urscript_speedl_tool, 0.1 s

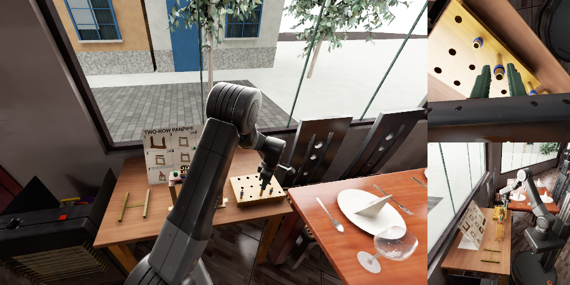R 243 639 536, 0 100 0, -51 0 -86, 24. Base. Camera 766, 0 59 81, 100 0 0

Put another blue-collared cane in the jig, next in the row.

speedl(in_tool([0.006, -0.001, -0.002, -0.02, 0.00, 0.00]), a=5)
rq_move(237)
set_base([0.000, 0.000, 0.00])
